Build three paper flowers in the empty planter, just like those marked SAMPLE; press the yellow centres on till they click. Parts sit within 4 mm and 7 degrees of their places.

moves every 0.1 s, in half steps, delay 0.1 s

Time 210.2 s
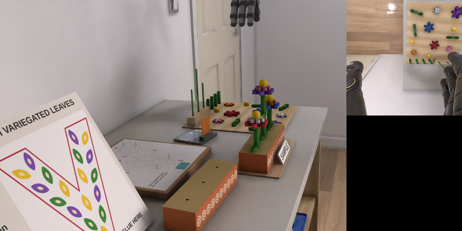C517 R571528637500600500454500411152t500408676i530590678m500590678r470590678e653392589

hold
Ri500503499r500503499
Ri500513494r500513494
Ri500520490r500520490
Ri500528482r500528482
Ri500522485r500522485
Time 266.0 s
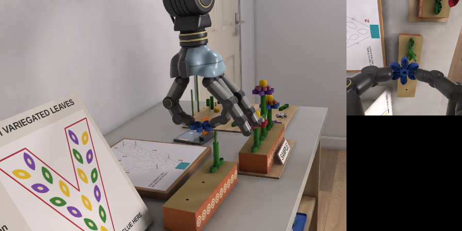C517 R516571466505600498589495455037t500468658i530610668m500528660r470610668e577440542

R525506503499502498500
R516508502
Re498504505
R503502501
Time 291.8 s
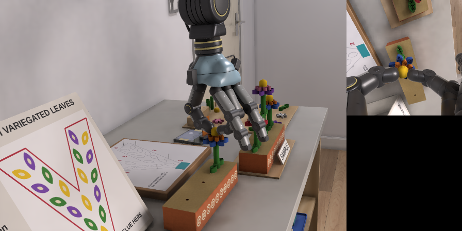C517 R521576466504600496568494427012t500479657i530603672m500515659r470603672e578439540

R503520501i500494503m500475485r500494503
R501522502i500495502r500495502
R503522501t500516492r500497502
R503522501
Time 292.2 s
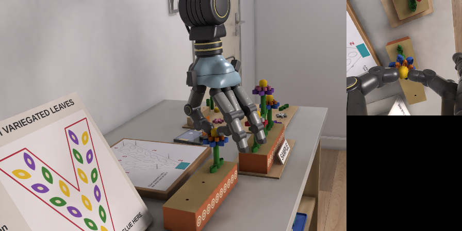C517 R520577466504600496568494427012t500480656i530596675m500515658r470596675e577439540

hold
R503512501
R503506501
R502500499
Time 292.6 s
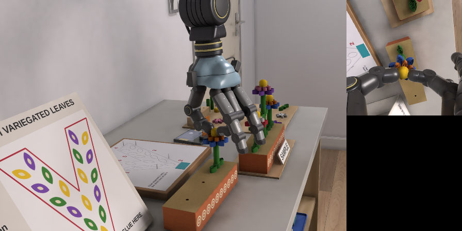C517 R521577466504600496568494427012t500480656i530595676m500515658r470595676e578439540

R502496499i500499501r500499500
R500498500
hold
hold
R500498500t500508496m500486493
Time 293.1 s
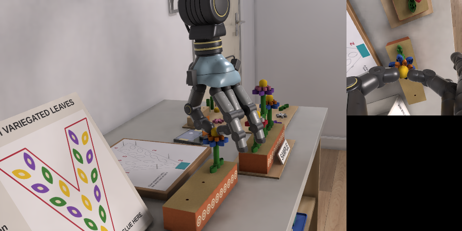C517 R521576466504600496568494427012t500480657i530595676m500515659r470594676e578439540

Rt500500499m500499500
Rt500499500i500501500m500500499
Rm500500499
Rt500499500m500500499
Rm500501500
Rt500495500i500501499m500505500r500502499
R501496502t500494500i500514492m500507500r500515492
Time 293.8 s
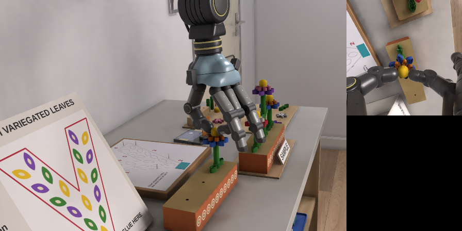C517 R521576466504600496568494427016t500477657i530596676m500517659r470594676e578439540

R501480502i500521487r500517491
R500460504t500499501i500523485m500503501r500517490
R497440520i500515489r500516489
R495432543i500510492r500513490
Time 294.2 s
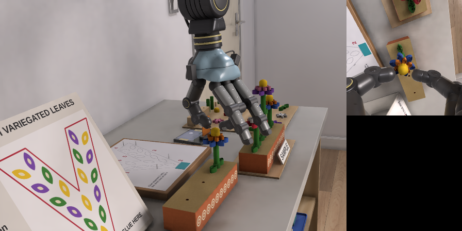C517 R521571467504600496568494427027t500473658i530617663m500524660r470612667e581434542

R491436575t500501500r500510492
R487450599
R484468614i500502499
R485478615
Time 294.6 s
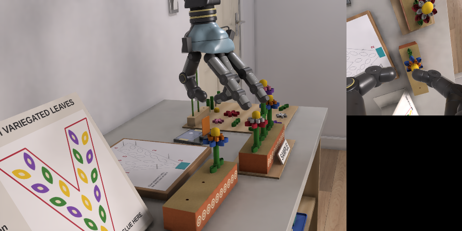C517 R519559483504600496568494427026t500474658i530623658m500524660r470624658e587426555

R488486617r500501499
R493488619502502499500
R500488620
R507490617
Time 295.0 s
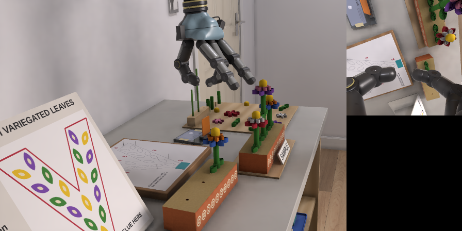C517 R517556508504600496568494427026t500474658i530625657m500524660r470624657e593422569

R517488616500502500500
R528490616
R538488614
R545488609
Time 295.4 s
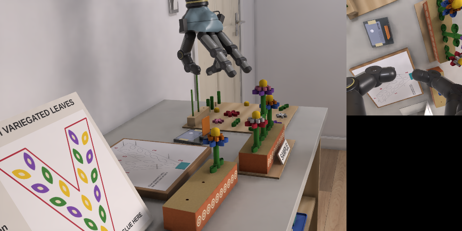C517 R521554532504600496567495426026t500474658i530625657m500524660r470625657e603417581

R554488606
R561492601
R565502599
R565518595499502498500
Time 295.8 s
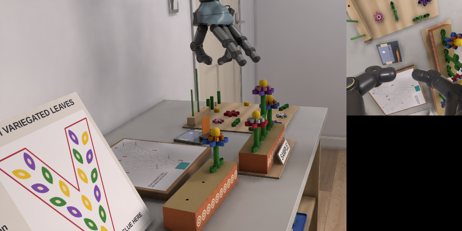C517 R532552553503600496567495426026t500474658i530625657m500524660r470625657e616411591

R560544586
R553568576
R539592556
R528604538
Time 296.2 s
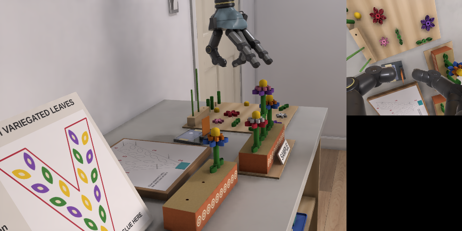C517 R544562570504600495567494426026t500474658i530625657m500524660r470625657e619413599

R514614520502502499500
R508616510
R503614501
R500606500
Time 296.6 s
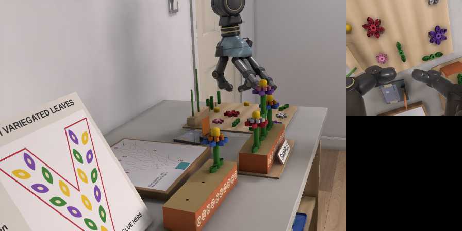C517 R547586574505600495566493425026t500474658i530624657m500524660r470625657e606425602

R500584500e451552500
R500558500
R500528500
hold
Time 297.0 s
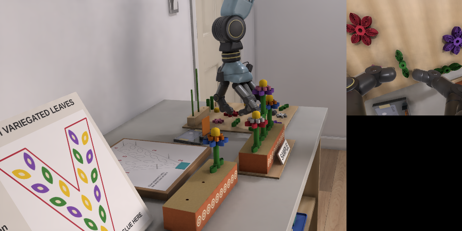C517 R547602574505600496566494425026t500474658i530624657m500524660r470625657e598434603

hold
hold
R500502500t500502500m500498500
R500508500t500505500m500495500
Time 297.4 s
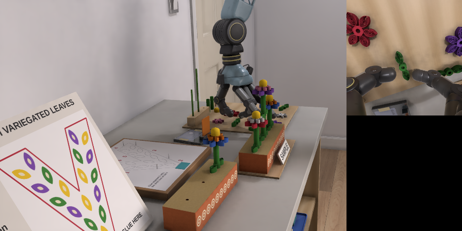C517 R547602574504600496566494425026t500474658i530624657m500523660r470625657e598434602

R500518500
R500524500t500504500m500495500
R502518499t500503500m500495500
Rt500503500m500495500
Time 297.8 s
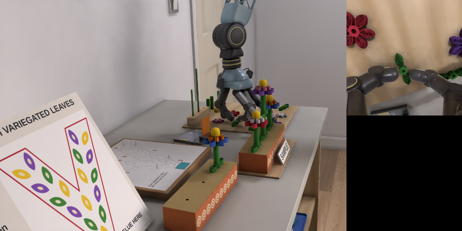C517 R547606574505600496566494425015t500479658i530624657m500517660r470625657e596437602

R500500500t500503500m500495500
Rt500504500m500495500
Rt500504500m500495500
Rt500500499m500499500
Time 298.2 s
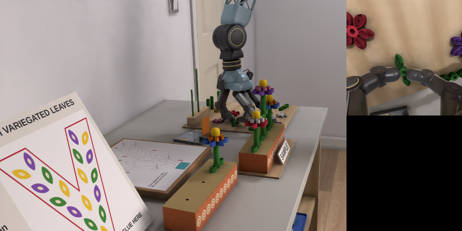C517 R547606574504600496566494425008t500482659i530624657m500513661r470625657e596437602

Rt500501499i500498501m500497498r500498502
Rt500501498i500495505m500496497r500493506
Rt500503499i500493506m500495498
Ri500492506m500496498r500492506
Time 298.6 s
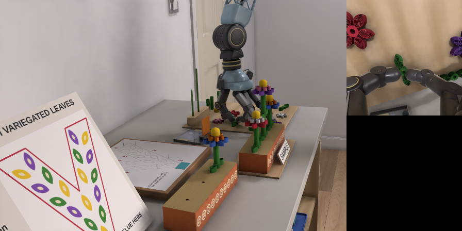C517 R547606574504600496566494425007t500481658i530620661m500512660r470620661e596437602

Ri500492506r500492506
Ri500493505r500492506
R502502499i500492505r500492505
hold
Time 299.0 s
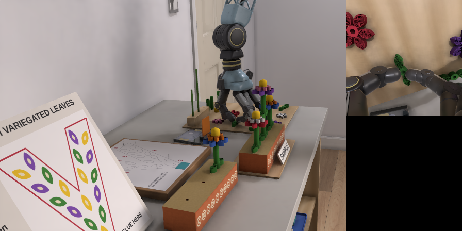C517 R547606574504600496566494425007t500482658i530614666m500512660r470611668e596437602

Rr500495503
Ri500493504
R500492500501500502500
R500474500
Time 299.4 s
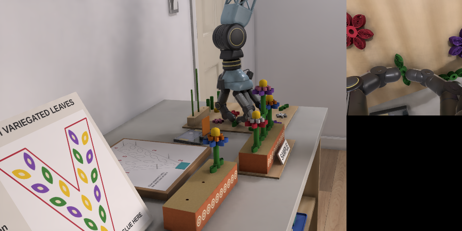C517 R547606574505600495566493425007t500482658i530610668m500512660r470606670e596436602

R498446501
R498416501
R500396500
R500386500
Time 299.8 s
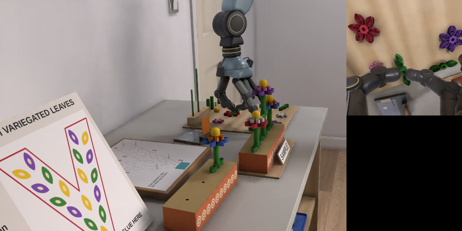C517 R547590574504600496566495425007t500482658i530606670m500512660r470606671e605426602

R497384497
R491384488
R483390474
R471400458
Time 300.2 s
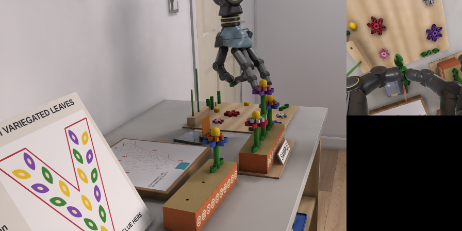C517 R546566572503600496566495425007t500482658i530606670m500512660r470606671e618413599

R457418439
R444440423
R436464409
R434486403
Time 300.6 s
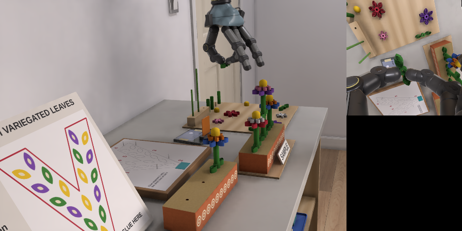C517 R535553557504600496566495425007t500482658i530606670m500512660r470606671e616411592

R434502403
R435510405
R436514403
R437516400
